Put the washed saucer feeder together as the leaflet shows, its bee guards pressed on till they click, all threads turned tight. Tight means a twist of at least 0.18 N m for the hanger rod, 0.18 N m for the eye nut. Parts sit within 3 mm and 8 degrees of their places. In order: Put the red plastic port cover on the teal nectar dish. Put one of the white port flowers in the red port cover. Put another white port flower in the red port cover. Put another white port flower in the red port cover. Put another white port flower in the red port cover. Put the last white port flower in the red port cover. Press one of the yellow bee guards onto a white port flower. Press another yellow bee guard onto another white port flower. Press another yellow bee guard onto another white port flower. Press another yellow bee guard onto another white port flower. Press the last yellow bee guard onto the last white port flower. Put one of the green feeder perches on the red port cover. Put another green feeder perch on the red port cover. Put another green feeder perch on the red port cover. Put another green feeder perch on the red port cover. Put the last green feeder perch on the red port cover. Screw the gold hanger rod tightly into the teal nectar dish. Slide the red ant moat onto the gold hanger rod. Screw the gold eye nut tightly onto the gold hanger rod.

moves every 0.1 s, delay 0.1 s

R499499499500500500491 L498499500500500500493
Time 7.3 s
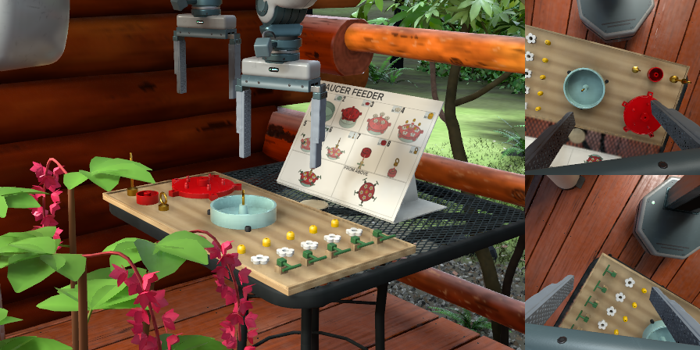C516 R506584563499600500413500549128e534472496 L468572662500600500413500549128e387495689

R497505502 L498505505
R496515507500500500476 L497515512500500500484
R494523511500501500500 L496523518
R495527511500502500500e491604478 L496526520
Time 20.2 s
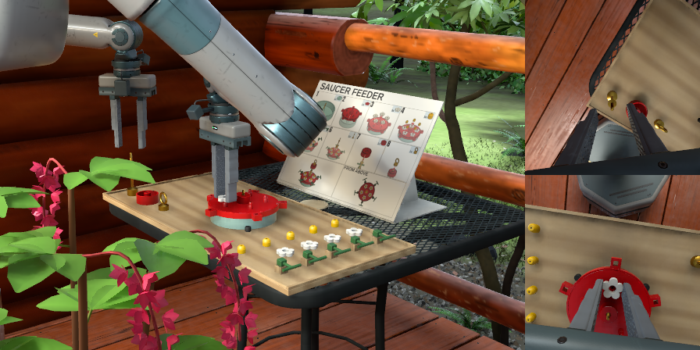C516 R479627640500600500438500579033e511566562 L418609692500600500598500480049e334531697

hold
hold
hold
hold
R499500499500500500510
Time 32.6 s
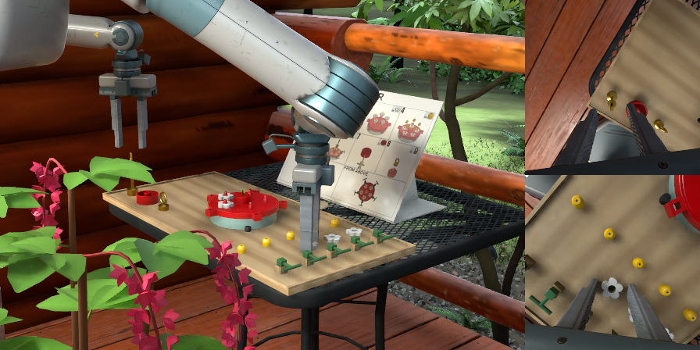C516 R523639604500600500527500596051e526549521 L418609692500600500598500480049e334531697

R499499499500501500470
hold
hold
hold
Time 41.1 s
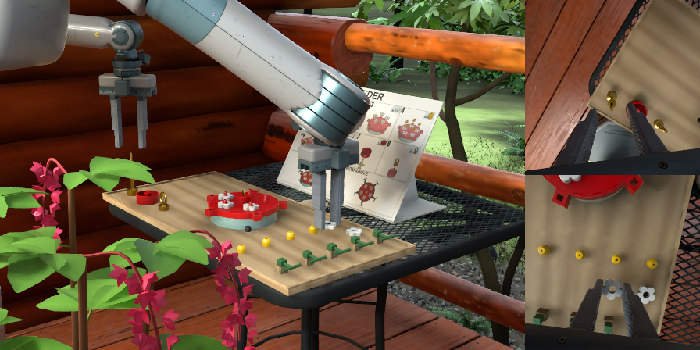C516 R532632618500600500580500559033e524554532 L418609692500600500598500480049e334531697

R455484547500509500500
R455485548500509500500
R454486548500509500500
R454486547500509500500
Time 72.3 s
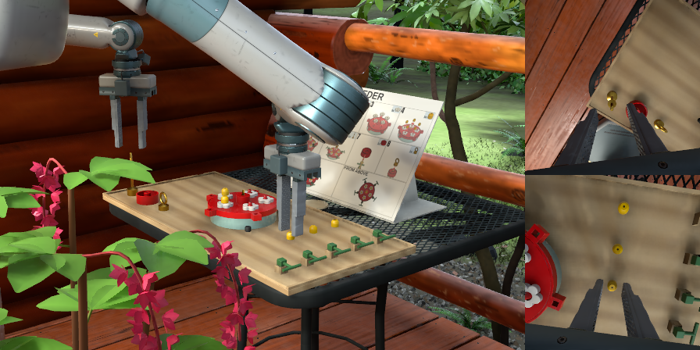C516 R514637615500600500561500421032e524554532 L418609692500600500598500480049e334531697

hold
hold
R499499499501500500468
hold
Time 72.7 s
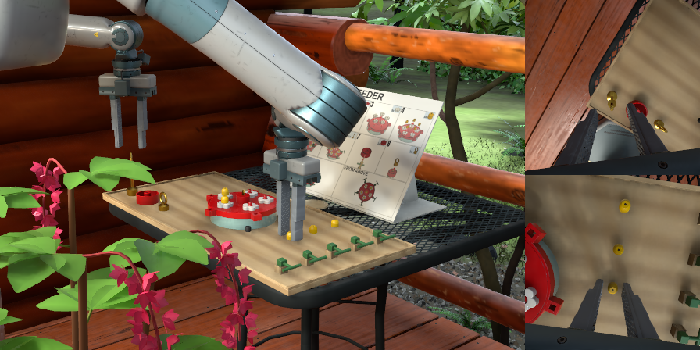C516 R514639615500600500561500421024e523555532 L418609692500600500598500480049e334531697

hold
hold
R499497500
R498488501
R496478504
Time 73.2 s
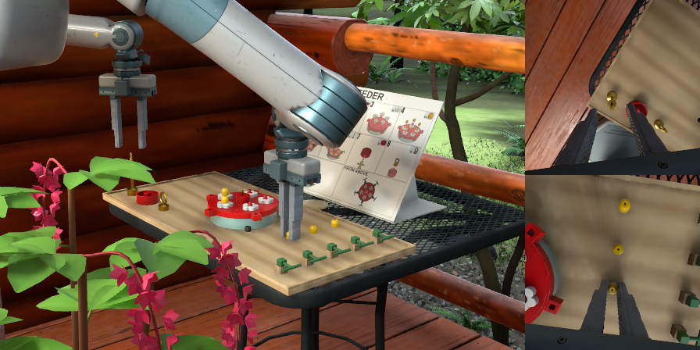C516 R514639615500600500561501421016e523555532 L418609692500600500598500480049e334531697

R485471514
R472470526
R462471535
R459473539
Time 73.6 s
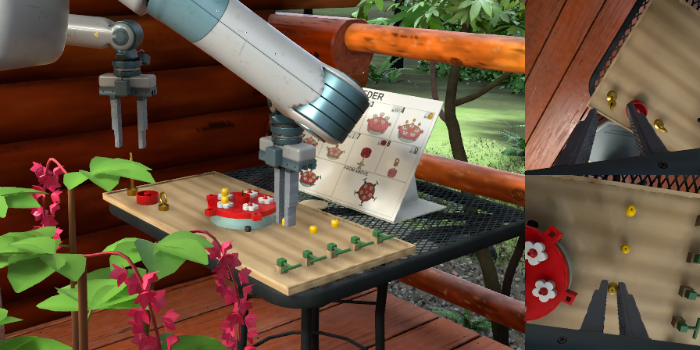C516 R510631619500600501561501421016e524554535 L418609692500600500598500480049e334531697

R462477536
R468481530
R476486522
R482490516
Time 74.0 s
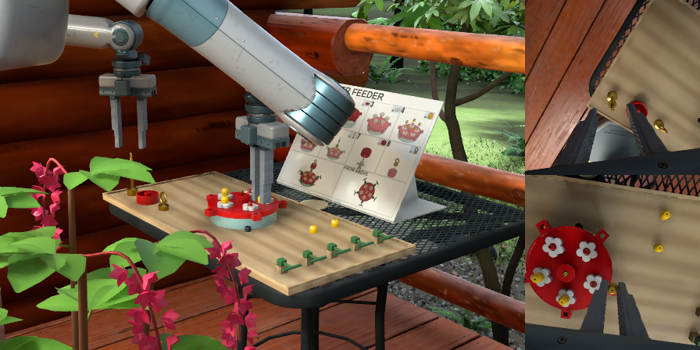C516 R497623631500600500561500421016e520558549 L418609692500600500598500480049e334531697

R488496510
R493501506
hold
hold
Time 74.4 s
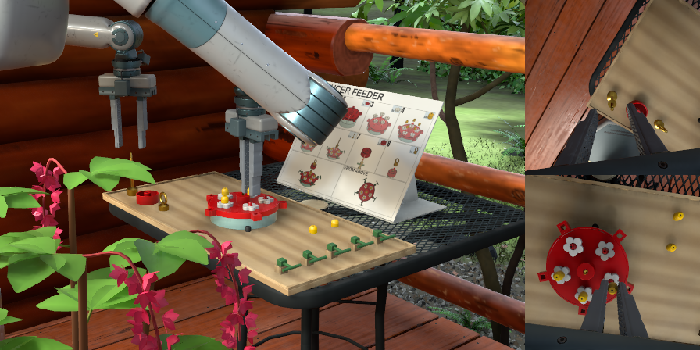C516 R493621636500600500561500421016e518560554 L418609692500600500598500480049e334531697

hold
hold
R500504499
R499508500
R499512500
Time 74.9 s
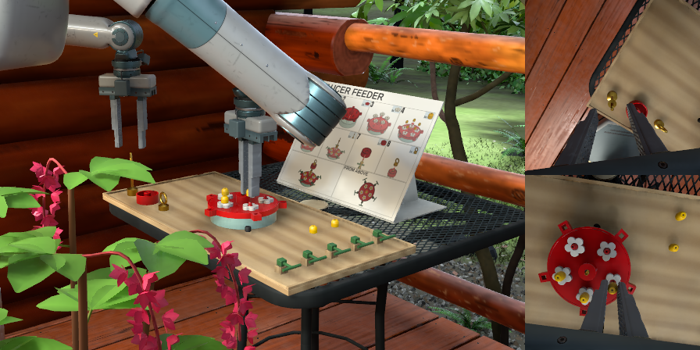C516 R492622636500600501561501421016e518560554 L418609692500600500598500480049e333531697

R499512500
R499511500
R499510499
R499509499
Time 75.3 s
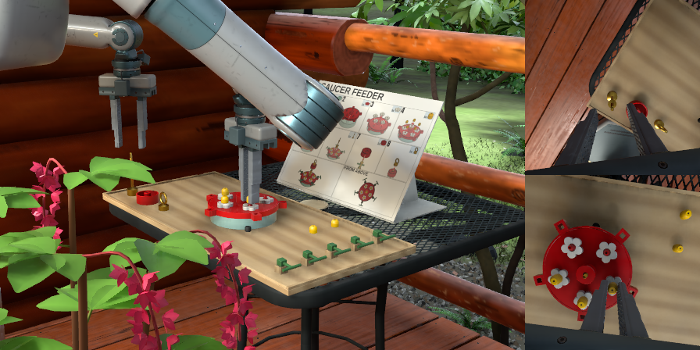C516 R492626636500600500561500421016e517561554 L418609692500600500598500480049e333531697

R499509499
R499509499
hold
R499504499
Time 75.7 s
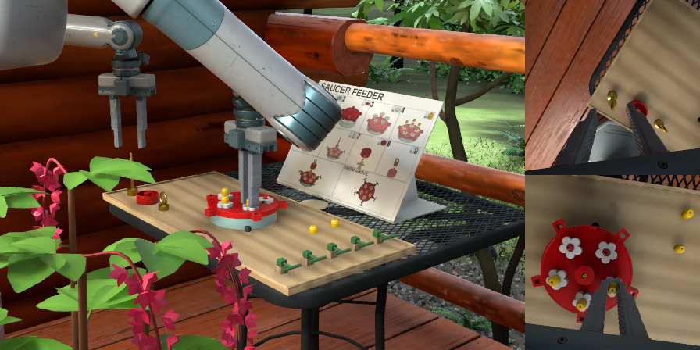C516 R492627636500600501561501421016e516562554 L418609692501600500598499480049e334531697

R500500498500499500500
R500499498
hold
hold
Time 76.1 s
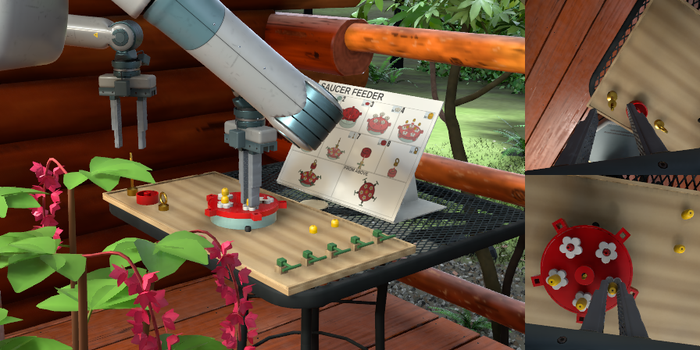C516 R492627636500600501562501421016e517562554 L418610692500600500598500480049e334531697

hold
R499499499
hold
R499499500499500500510
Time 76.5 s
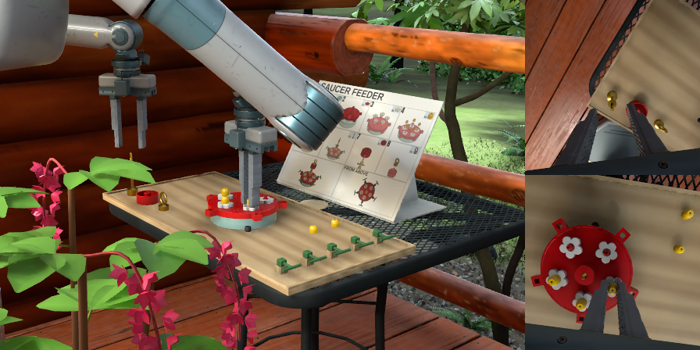C516 R493627636500600501562500421016e517561554 L418609692500600500598500480049e333531697

hold
R499499499500500500500
hold
R499497499
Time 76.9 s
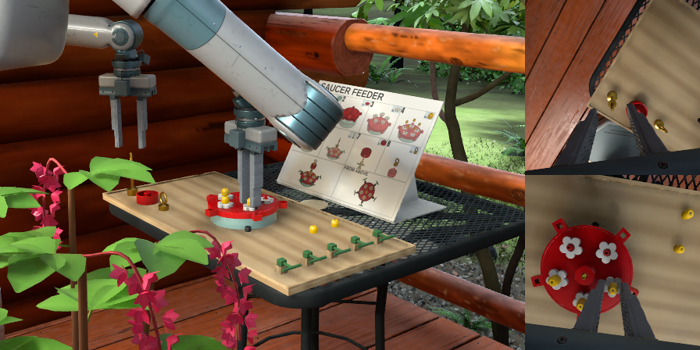C516 R492627636500600500562500421026e517561554 L418609692500600500598500480049e333531697

R500486499
R504477498
R522479493500500500503
R540489487500500500505
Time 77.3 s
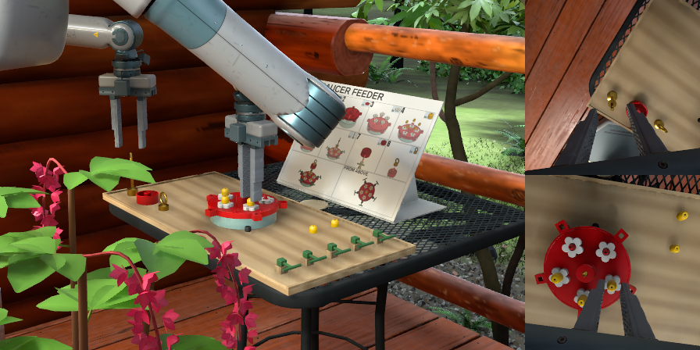C516 R493623636500600500562500421026e518560554 L418609692500600500598500480049e333531697

R556503481
R562511479
R562515479
R558516481500500500503
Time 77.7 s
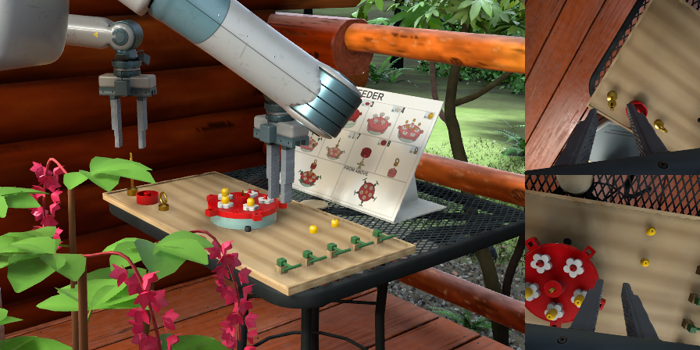C516 R511624630500600500562500421031e523555547 L418609692500600500598500480049e333531697

R544516485
R529516489
R514511494
hold
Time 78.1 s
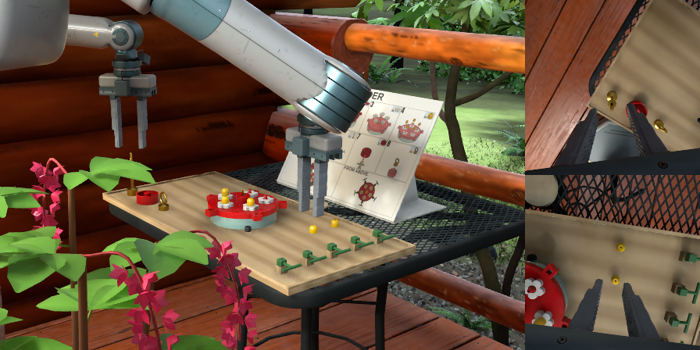C516 R526630625499600500562500421034e526551541 L418609692500600500598500480049e333531697

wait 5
R498498500
hold
hold
hold
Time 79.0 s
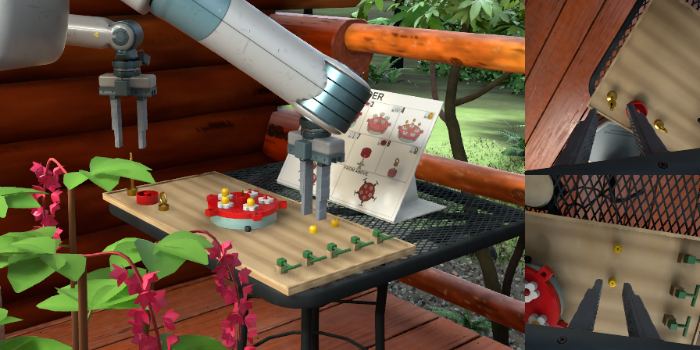C516 R526631625500600500562500421034e526552540 L418609692500600500598500480049e334531697

R498508500
R498517500
R498523499
R499520499
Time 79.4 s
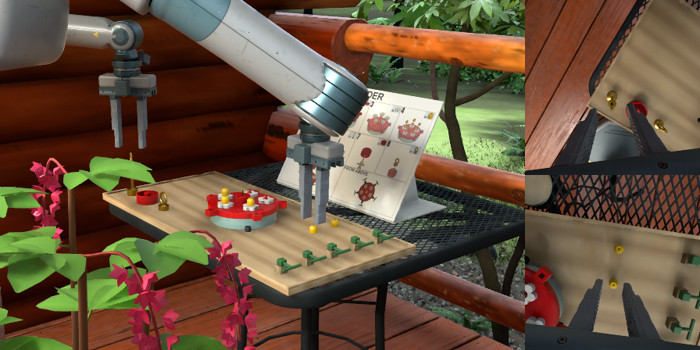C516 R526634625499600500562500421034e525553541 L418609692500600500598500480049e334531697

R499513499
hold
hold
hold
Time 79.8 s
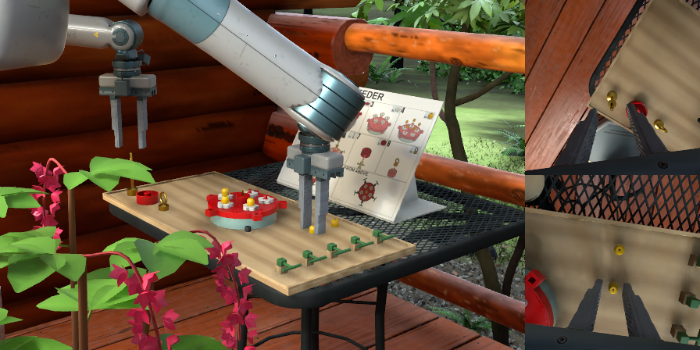C516 R526639625500600500562500421034e524555541 L418609692500600500598500480049e334531697

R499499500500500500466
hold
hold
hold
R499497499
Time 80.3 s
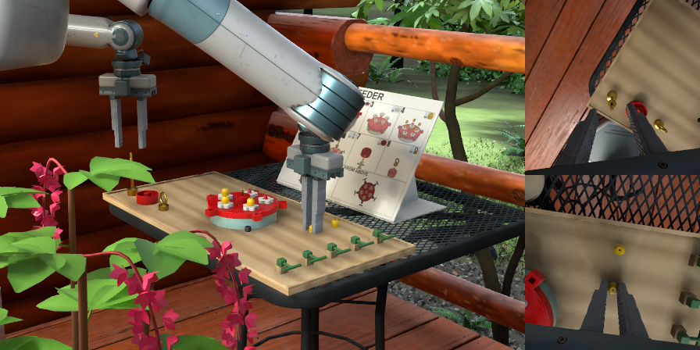C516 R526639625500600500562500421016e524555542 L418609692500600500598500480049e333531697

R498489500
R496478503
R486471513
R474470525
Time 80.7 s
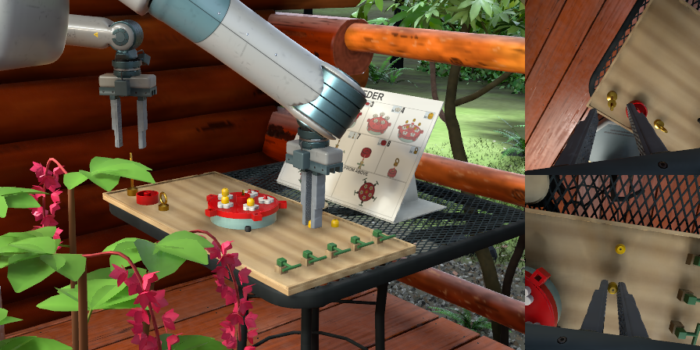C516 R525635626500600500562500421016e524554541 L418609692500600500598500480049e333531697

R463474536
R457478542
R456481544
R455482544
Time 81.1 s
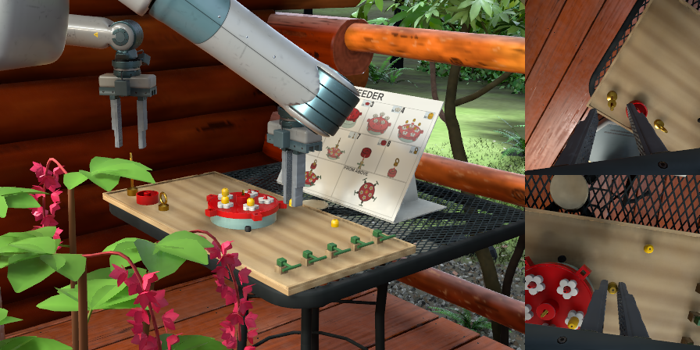C516 R514627638500600500562500421017e523555551 L418609692500600500598500480049e334531697

R456482543
R457483542
R462485537
R469488531
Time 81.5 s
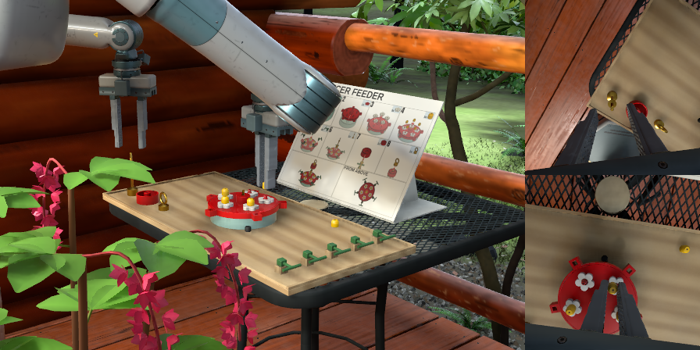C516 R499621652500600500562500421016e517557567 L418609692500600500598500480049e334531697

R478495522
R485502514
R491506507
R496507503
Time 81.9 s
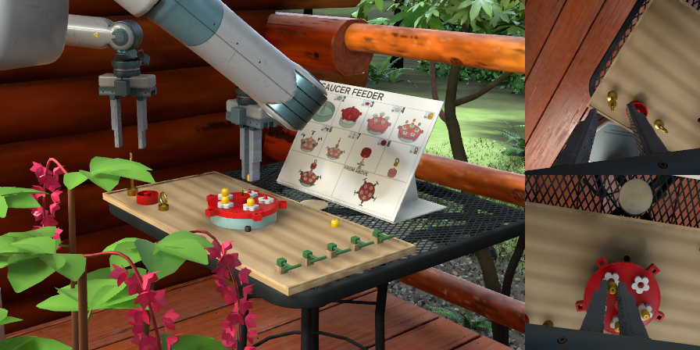C516 R492620660500600500562500421016e512558576 L418609692500600500598500480049e333531697

hold
hold
hold
hold
hold
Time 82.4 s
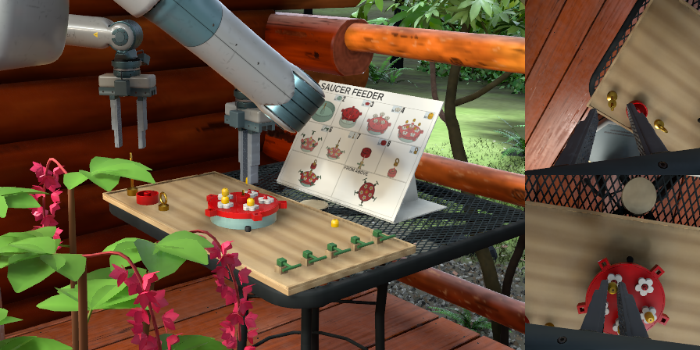C516 R491622660500600500562500421016e511559577 L418609692500600500598500480049e333531697

hold
R500500498
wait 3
R499503498
R499508498
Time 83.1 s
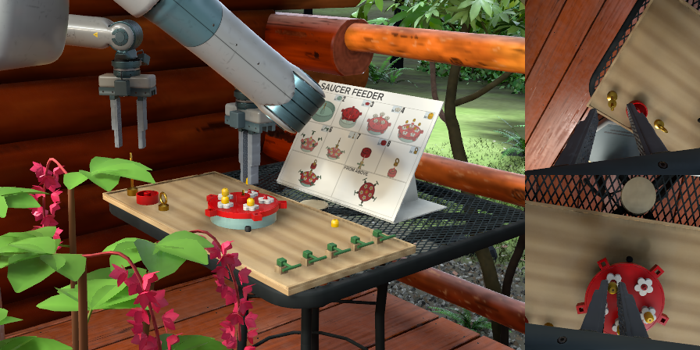C516 R492622660500600500562500421016e511559577 L418609692500600500598500480049e333531697

R499511498
R499512499
R500511499
R500511499
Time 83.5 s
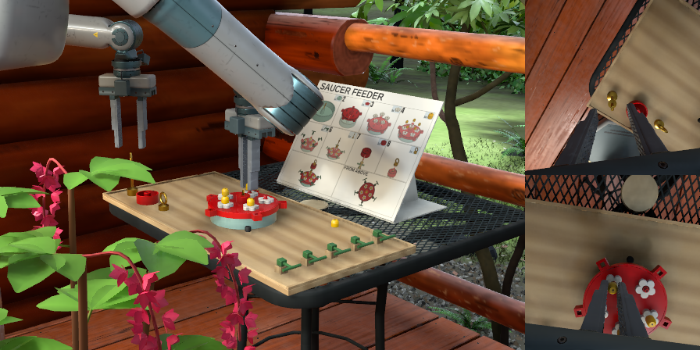C516 R491626660500600500562500421016e510560576 L418609692500600500598500480049e333531697

R500509499
R500510499
hold
hold
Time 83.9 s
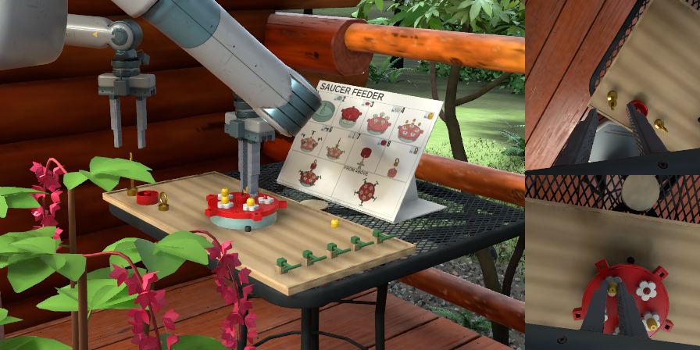C516 R491627660500600500562500421016e510560576 L418609692501600500598499480049e333531697

R500504498
R500500498
R500499498500501500500
hold
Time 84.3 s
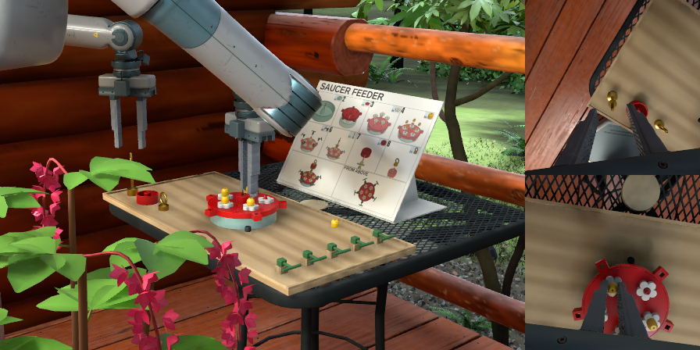C516 R491627660500600500562500421016e510560576 L418610692500600500598500480049e334531697

hold
hold
hold
hold
R500499499500500500510
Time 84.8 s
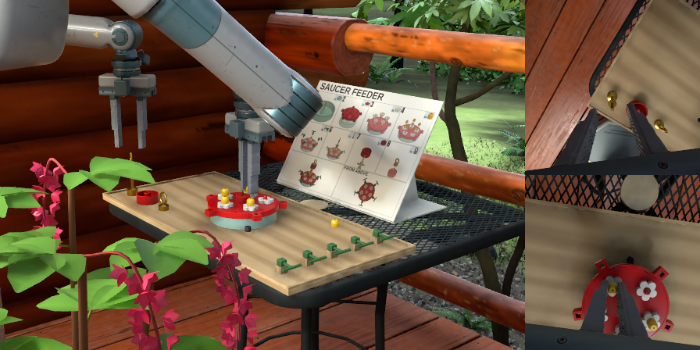C516 R492627659500600500561500421016e510561576 L418609692500600500598500480049e333531697

hold
hold
hold
R499493500
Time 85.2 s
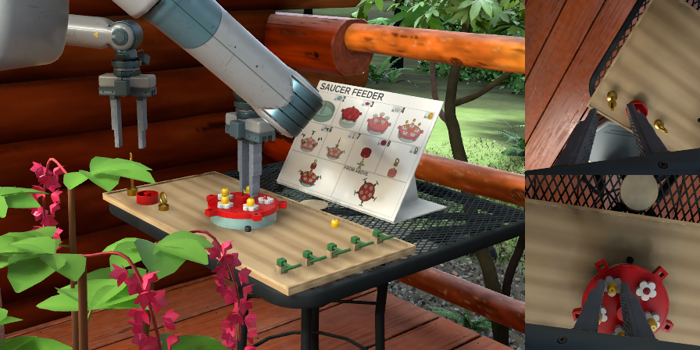C516 R492627659500600500561500421026e510560576 L418609692500600500598500480049e333531697

R499483500
R508477495
R523479487
R539488478500500500503
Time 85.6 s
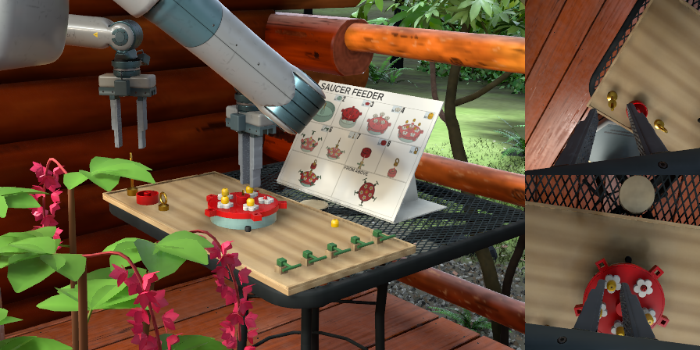C516 R493622659500600500561500421026e511559576 L418609692500600500598500480049e333531697

R550499472
R555507470500500500505
R556511469
R556511470500500500506
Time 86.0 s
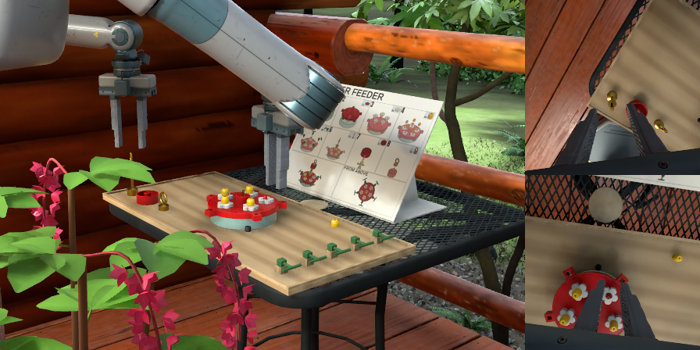C516 R509622650500600500561500421026e518555567 L418609692500600500598500480049e333531697

R556510469
R555510470
R552510471
R543511476
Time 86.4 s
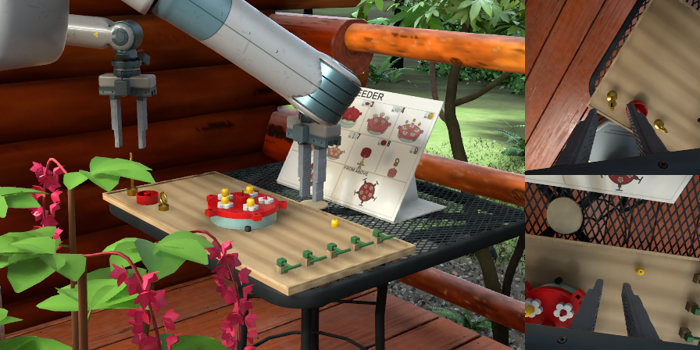C516 R528626641499600500561501421032e524551556 L418609692500600500598500480049e333531697

R531511482500500499500
R518510490
hold
hold
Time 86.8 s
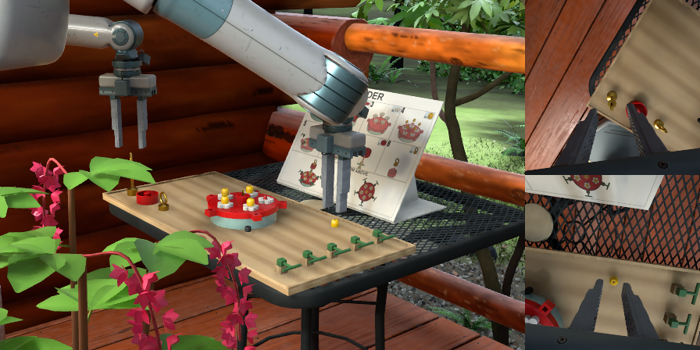C516 R539630635499600500561500421032e526550552 L418609692500600500598500480049e333531697

hold
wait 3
R498499500
hold
hold
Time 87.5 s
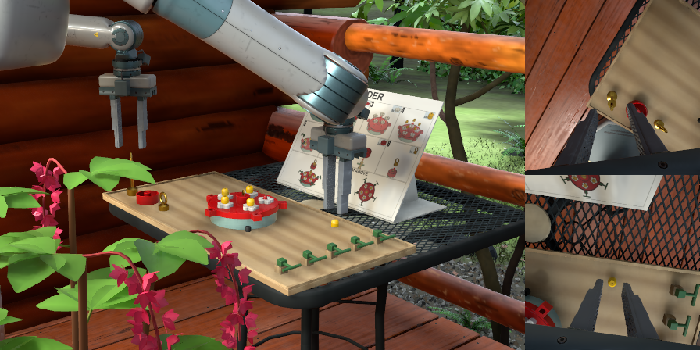C516 R539631635500600500561500421032e526550551 L418609692500600500598500480049e333531697

hold
R498507500
R498516500
R498522500
R499520500
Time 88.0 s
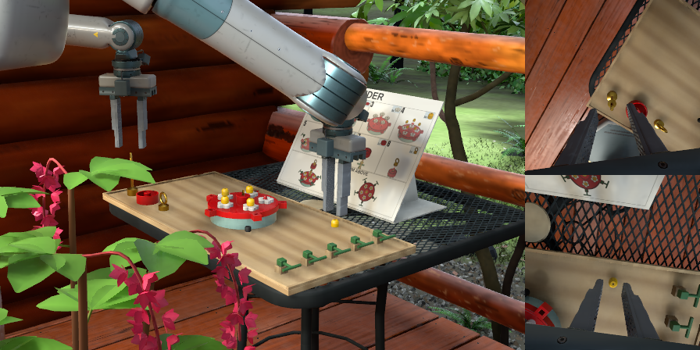C516 R539633635500600500561500421032e525551552 L418609692500600500598500480049e333531697

R499513499
hold
R499501499
hold
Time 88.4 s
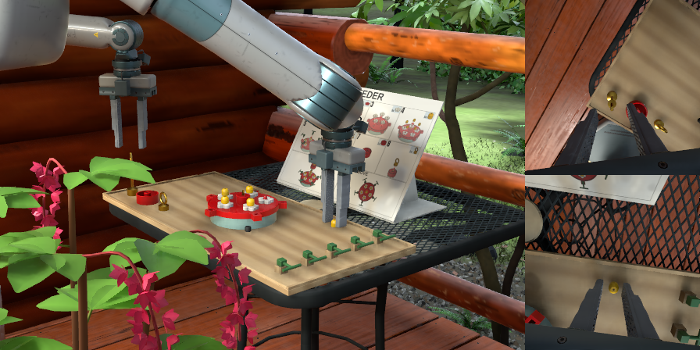C516 R539639635500600500561500421032e524553553 L418609692500600500598500480049e333531697

R499499500500500500468
hold
hold
hold
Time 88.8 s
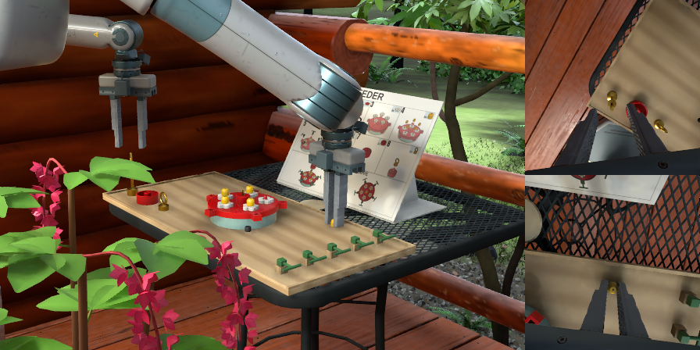C516 R539639635500600500561500421016e524553553 L418609692500600500598500480049e333531697

R499497499
R498489500
R495479501
R480473506e501499502
